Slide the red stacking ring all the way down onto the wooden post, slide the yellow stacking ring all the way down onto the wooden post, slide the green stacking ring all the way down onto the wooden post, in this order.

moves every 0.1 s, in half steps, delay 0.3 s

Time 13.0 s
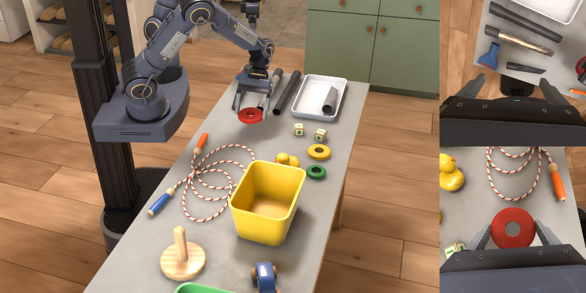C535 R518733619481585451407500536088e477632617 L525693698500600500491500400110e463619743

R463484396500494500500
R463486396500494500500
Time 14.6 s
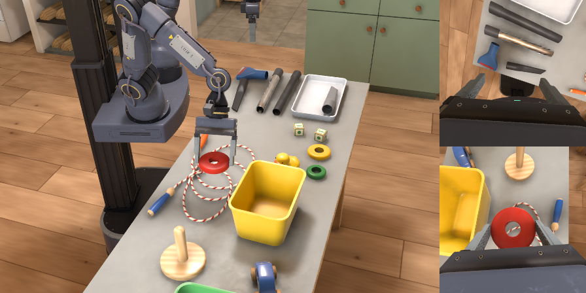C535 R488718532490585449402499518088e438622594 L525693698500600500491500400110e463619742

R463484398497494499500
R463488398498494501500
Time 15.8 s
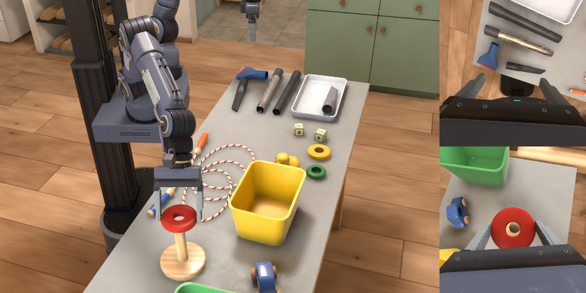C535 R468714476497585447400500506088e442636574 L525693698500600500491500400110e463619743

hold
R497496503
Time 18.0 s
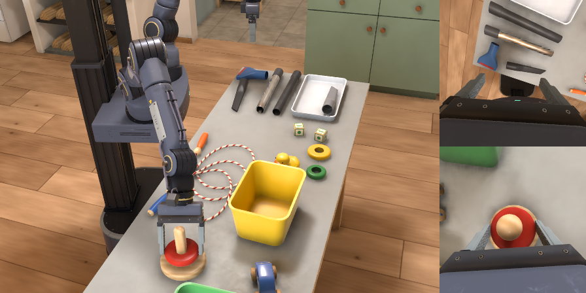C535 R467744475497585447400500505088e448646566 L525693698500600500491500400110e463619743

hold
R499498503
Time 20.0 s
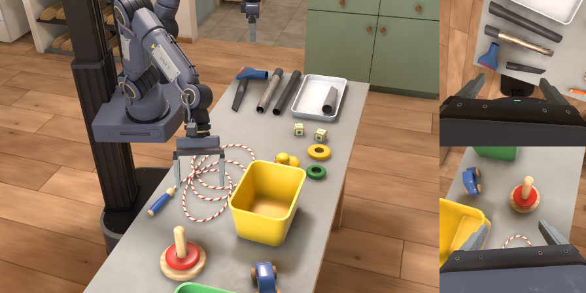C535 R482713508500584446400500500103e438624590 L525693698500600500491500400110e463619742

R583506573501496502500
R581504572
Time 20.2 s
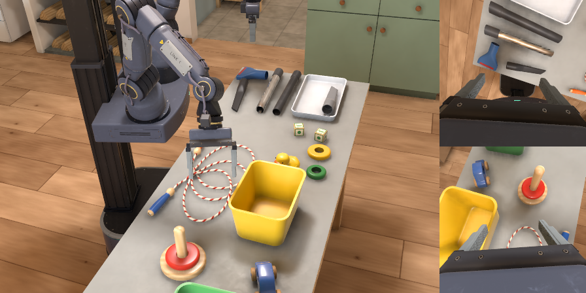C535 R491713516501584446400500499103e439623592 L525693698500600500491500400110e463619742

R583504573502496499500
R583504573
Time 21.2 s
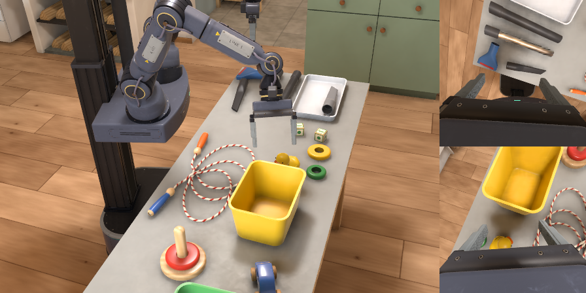C535 R535716554503585447400500494103e464629598 L525693698500600500491500400110e463619743

R582508571500496500500
R580514570500496500500
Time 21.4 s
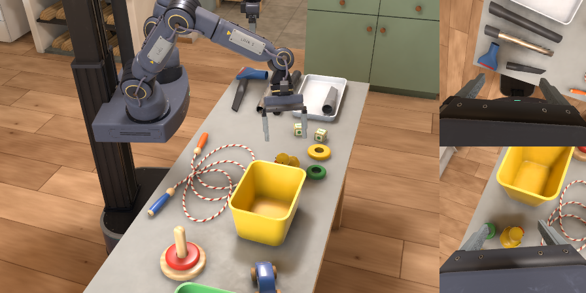C535 R544717561504585447400500493100e470632600 L525693698500600500491500400110e463619743

R574524566
R564540558499496498500
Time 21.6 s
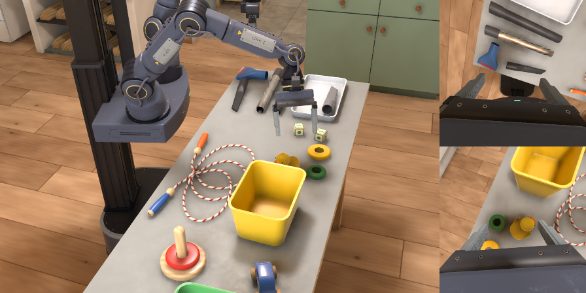C535 R553718569504585447400500492100e477636604 L525693698500600500491500400110e463619743

R554554546499496498500
R538564534
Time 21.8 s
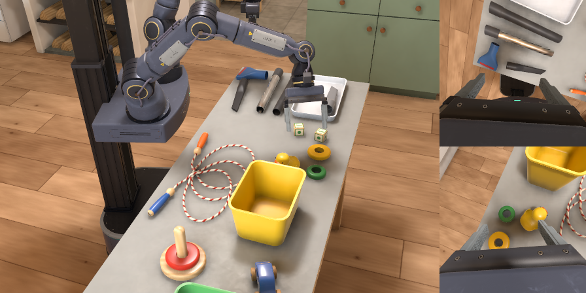C535 R562720576504585447400499491100e484641607 L525693698500600500491500400110e463619743

R522564521500498500500
R508550509
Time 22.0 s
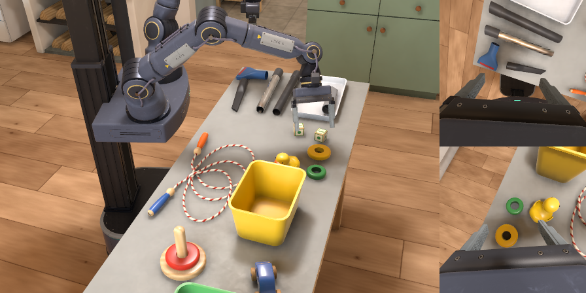C535 R568725582505585447401500489100e490646611 L525693698500600500491500400110e463619743

R503532503499498498500
R500514500
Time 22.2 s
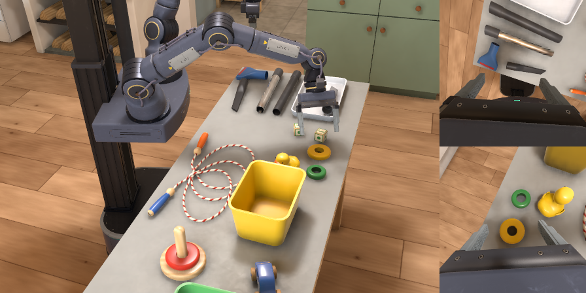C535 R572732585506585447401500489100e495652614 L525693698500600500491500400110e463619743

R498504501
hold
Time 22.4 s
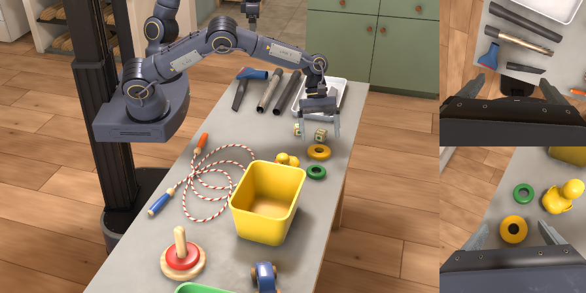C535 R573737586506585447401499489100e497656614 L525693698500600500491500400110e463619743

hold
hold
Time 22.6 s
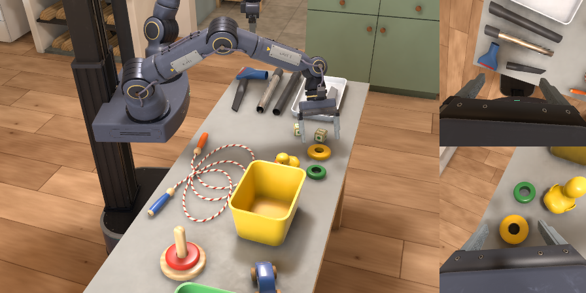C535 R573738586506584447401500488100e498656615 L525693698500600500491500400110e463619743

hold
R497498499
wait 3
R497510499
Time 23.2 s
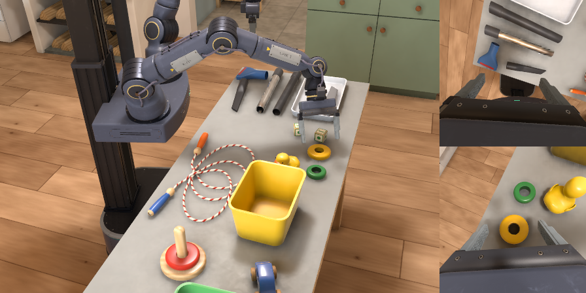C535 R573738586507584447401500488100e498656615 L525693698500600500491500400110e463619743

R497524499
R497542499503500501500
R497550499
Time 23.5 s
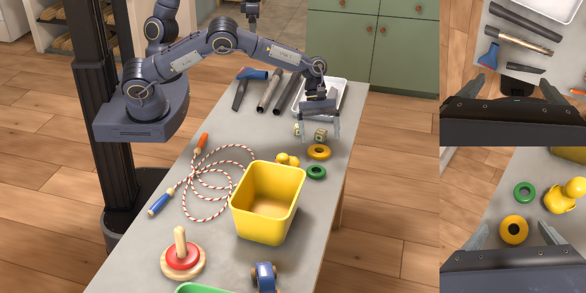C535 R573738586507584447401500488100e498656614 L525693698500600500491500400110e463619743

R497546499
R497532499
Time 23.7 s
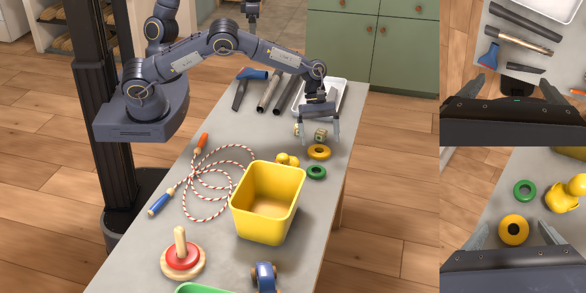C535 R573742586506584447401500488100e498657614 L525693698500600500491500400110e463619743

R498514501
hold
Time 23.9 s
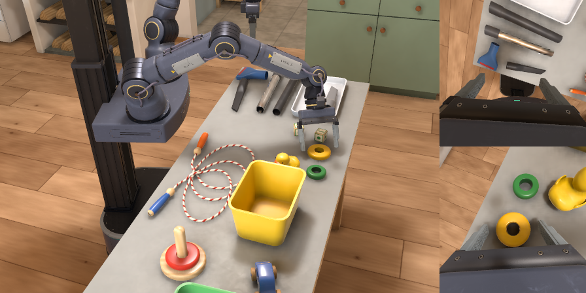C535 R573748586506585448401500488100e500660614 L525693698500600500491500400110e463619743

hold
R498498501500500500465
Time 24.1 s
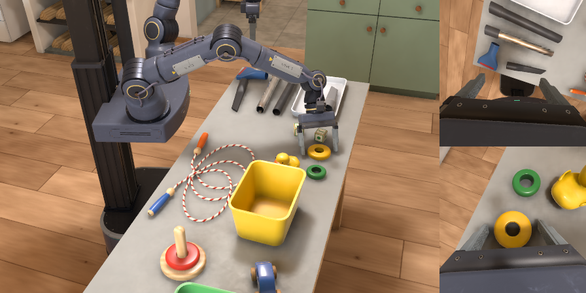C535 R573750585506585448401500488100e501662614 L525693698500600500491500400110e463619743

hold
hold
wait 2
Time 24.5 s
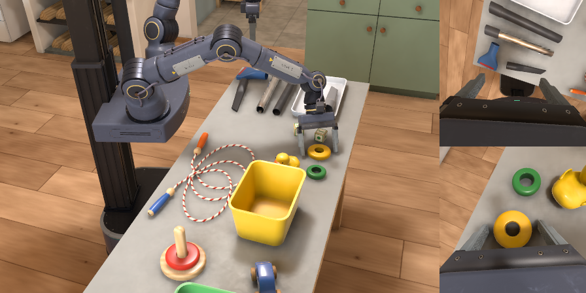C535 R573751585506585448401500488100e501662614 L525693698500600500491500400110e463619743

hold
hold
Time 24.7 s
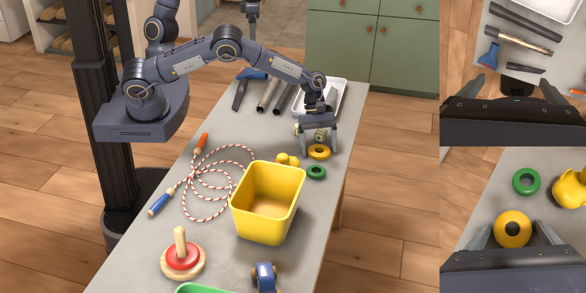C535 R573751585506585448401499488085e501662614 L525693698500600500491500400110e463619743

hold
R497486499
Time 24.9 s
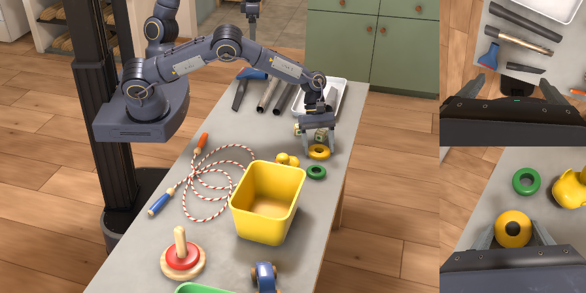C535 R573751585506585448401499488075e501662614 L525693698500600500491500400110e463619743

R497472497
R493450494
R488430492500502500500
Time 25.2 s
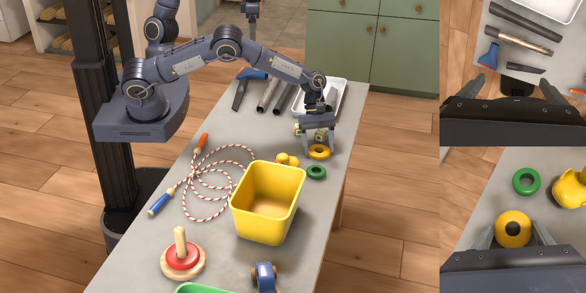C535 R573751585506585448401499488074e501662614 L525693698500600500491500400110e463619743

R483410485
R477402477500502500500
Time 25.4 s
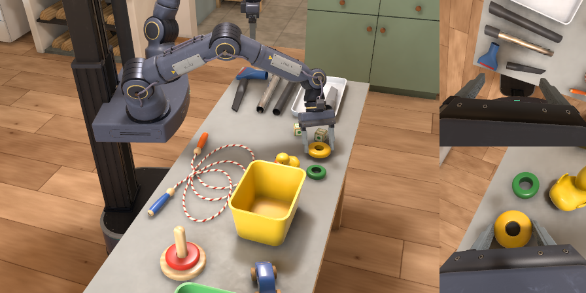C535 R573747585506585448401500488074e500661614 L525693698500600500491500400110e463619743

R461406460500504500500
R447426446
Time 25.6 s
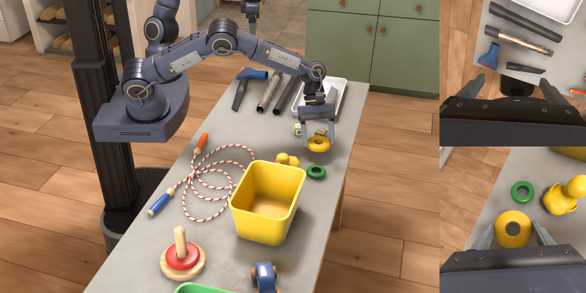C535 R571739584506585448401500488074e498657613 L525693698500600500491500400110e463619743

R434450432500504500500
R427468425500504500500
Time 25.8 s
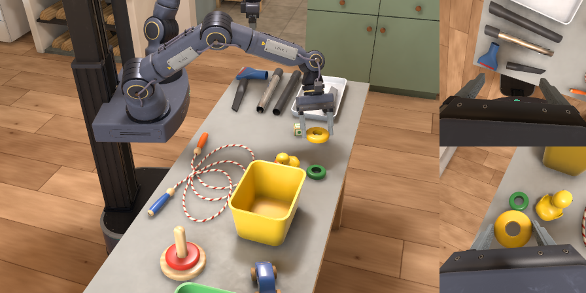C535 R569728581506585448401500489074e494651612 L525693698500600500491500400110e463619743

R426480423500504500500
R423482420498504501500
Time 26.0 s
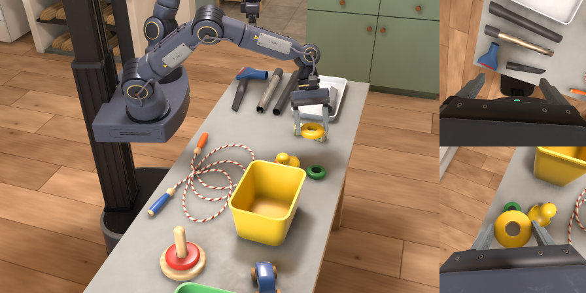C535 R563722575505585448400500490074e488645609 L525693698500600500491500400110e463619743

R423482420498504501500
R423482422500504500500
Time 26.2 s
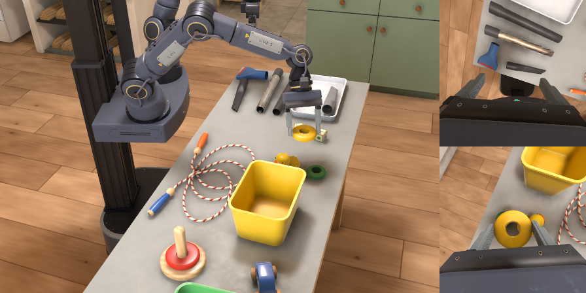C535 R555719567504585448400500492074e482640605 L525693698500600500491500400110e463619743

R424484424
R423484422500504500500
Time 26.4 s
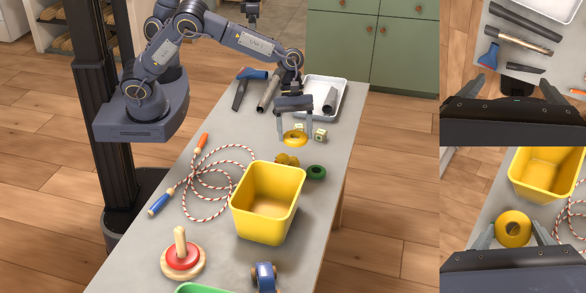C535 R547717558504585447400500493074e476636601 L525693698500600500491500400110e463619743

R423484420
R424486424500504500500
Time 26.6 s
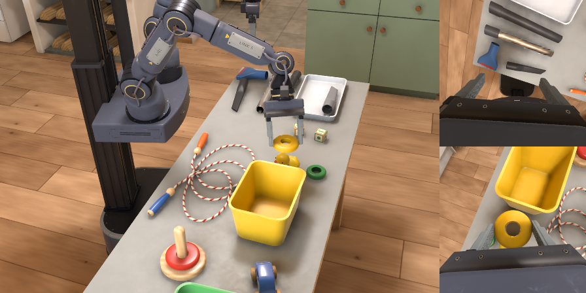C535 R539716550503585447400500494074e470633598 L525693698500600500491500400110e463619743

R424488424
R423492422500504500500
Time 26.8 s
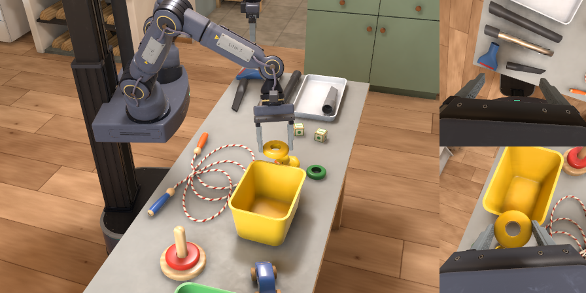C535 R531714541502585447400500496074e464631595 L525693698500600500491500400110e463619743

R423494422
R421496421498504501500
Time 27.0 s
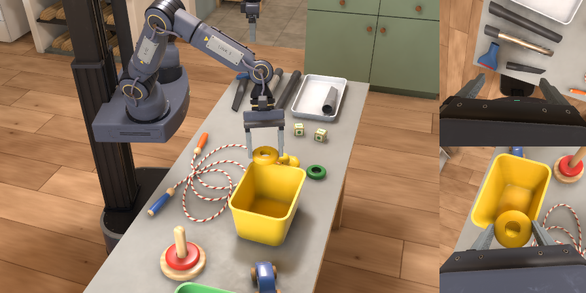C535 R523713533502585447400500497074e459629593 L525693698500600500491500400110e463619743

R424498424
R424500424500504500500
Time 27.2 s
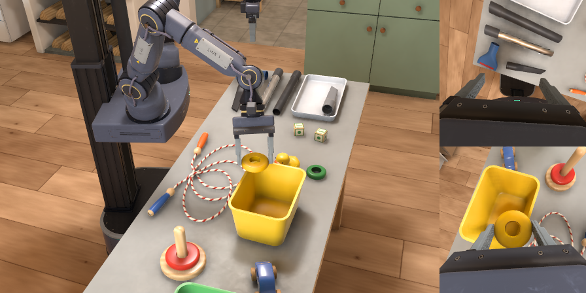C535 R515713524501585448400500498074e455628591 L525693698500600500491500400110e463619743

R421500421
R423500422500504500500
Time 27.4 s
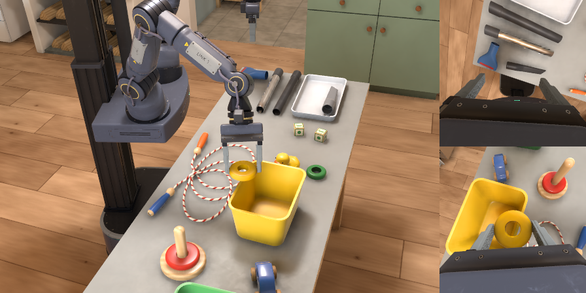C535 R507713516500585447400500499074e451628589 L525693698500600500491500400110e463619743

R422500423
R424500424
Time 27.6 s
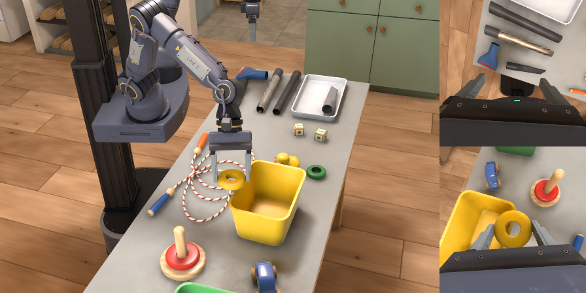C535 R499713508499585448400500501074e449628587 L525693698500600500491500400110e463619743

R423500422497504499500
R423500422
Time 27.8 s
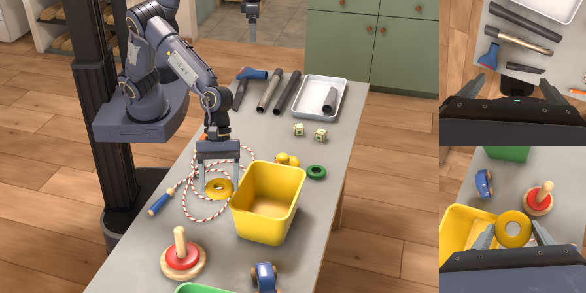C535 R491713499499585448400500502074e447629585 L525693698500600500491500400110e463619743

R432500433500504500500
R440500441
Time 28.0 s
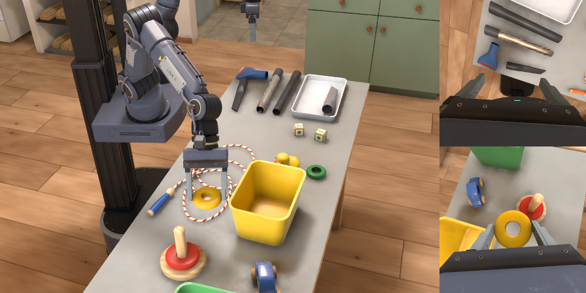C535 R483714491498585448400499502074e445630582 L525693698500600500491500400110e463619742

R459498459
R473498477
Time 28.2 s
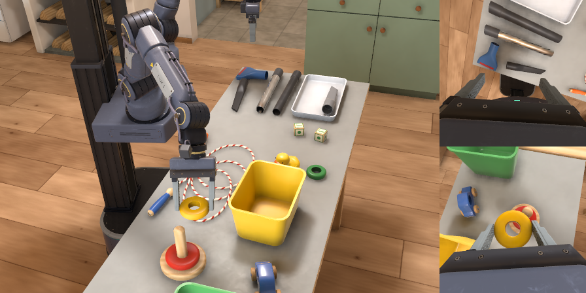C535 R475714483498585447400500504074e443632578 L525693698500600500491500400110e463619742

R488496492
hold
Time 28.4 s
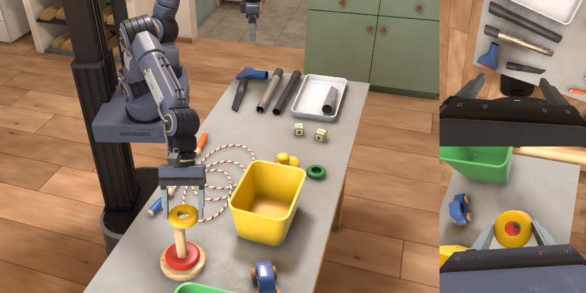C535 R470714477497585448400500505074e442635575 L525693698500600500491500400110e463619742

hold
hold
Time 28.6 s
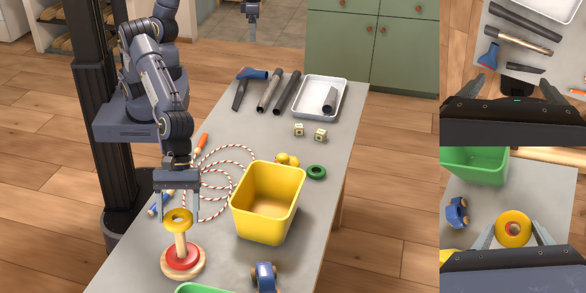C535 R468714475497585448400500505074e441636573 L525693698500600500491500400110e463619743

hold
hold
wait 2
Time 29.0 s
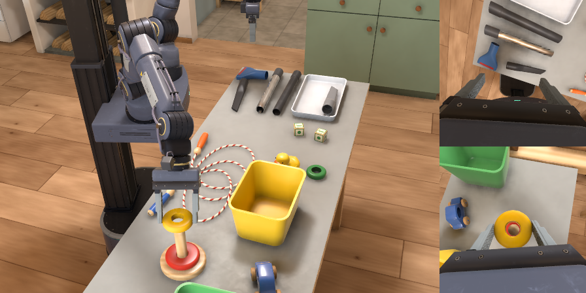C535 R468714475497585448400500505074e441636573 L525693698500600500491500400110e463619742

R500506504
R498518505497500499500
R497530503
R499536503
R499540503
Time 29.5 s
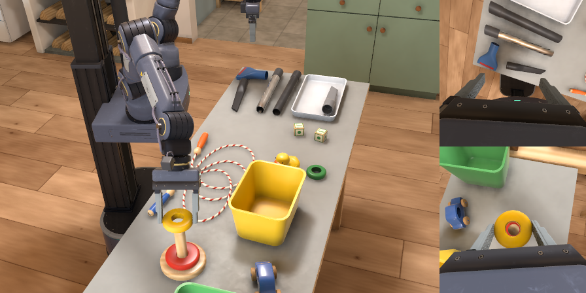C535 R468715475497585448400500505074e441636573 L525693698500600500491500400110e463619742

R499544503
R498550501
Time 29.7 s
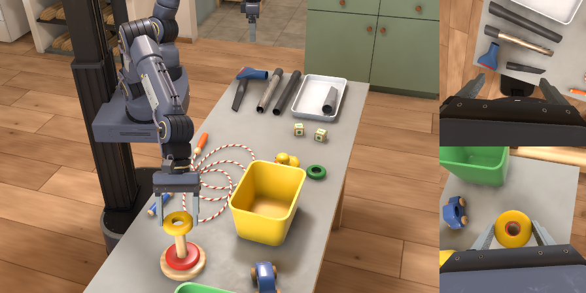C535 R468718475498585447400500505074e442637573 L525693698500600500491500400110e463619742

R498556501
R498558501
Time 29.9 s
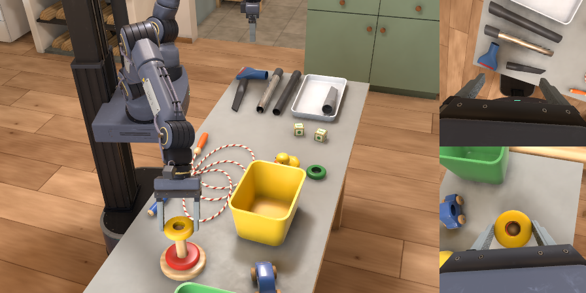C535 R468723475498585447400500505074e443638572 L525693698500600500491500400110e463619742

R499556503
R499544503
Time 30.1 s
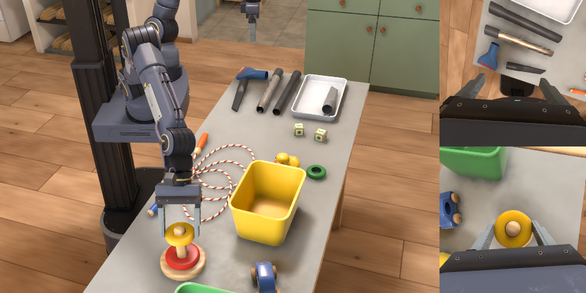C535 R468728475497585447400500505074e444640570 L525693698500600500491500400110e463619742

R499526503500502500515
R499510503
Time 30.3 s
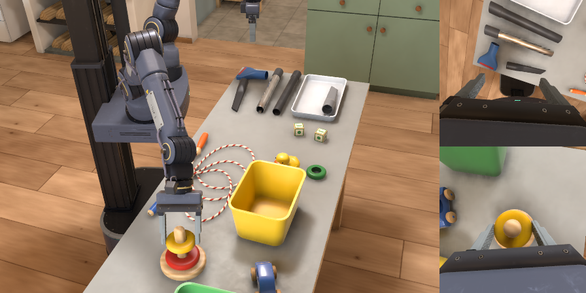C535 R468735475498585447400500505074e446643568 L525693698500600500491500400110e463619742

hold
R498498501
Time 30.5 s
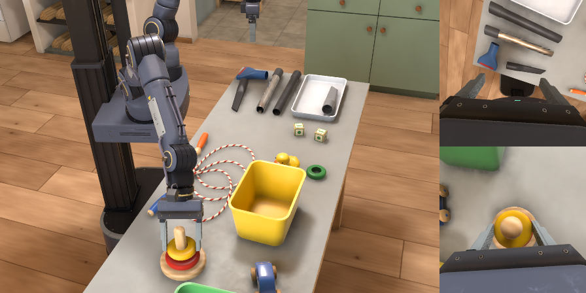C535 R468740475498585447400500505074e447645566 L525693698500600500491500400110e463619742

hold
hold
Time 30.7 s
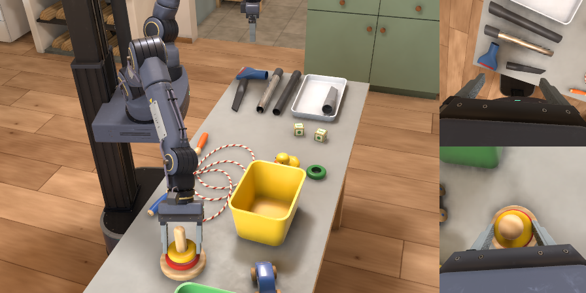C535 R468742475497585447400500506074e448646566 L525693698500600500491500400110e463619743

hold
hold
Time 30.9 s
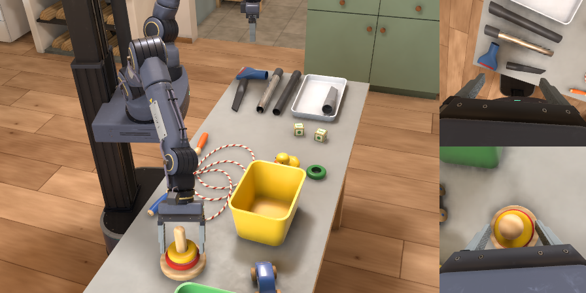C535 R468742475497585447400500506089e448646566 L525693698500600500491500400110e463619743

R498488510500498500500
R500476520500496500500
R501456534500494500500
R502440547502492499500
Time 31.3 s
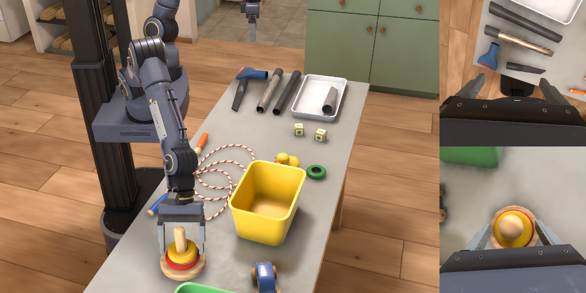C535 R468742475497585447400500506089e448646566 L525693698500600500491500400110e463619742

R509424561502488499500
R517418571504486498500
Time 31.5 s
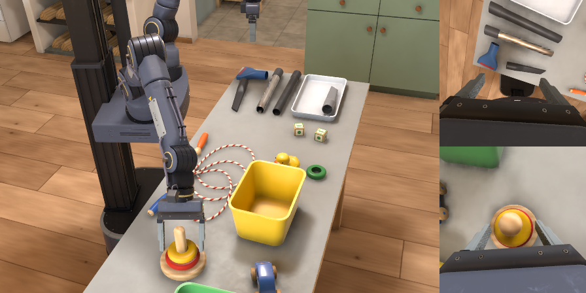C535 R468739476498585447400500504089e447644568 L525693698500600500491500400110e463619742

R530424576504484500500
R543430580504484500500
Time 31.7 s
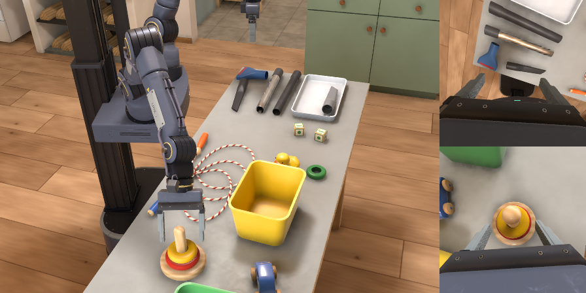C535 R468734481499585447400500501089e444639572 L525693698500600500491500400110e463619742

R560446581504482500500
R572458578505482502500
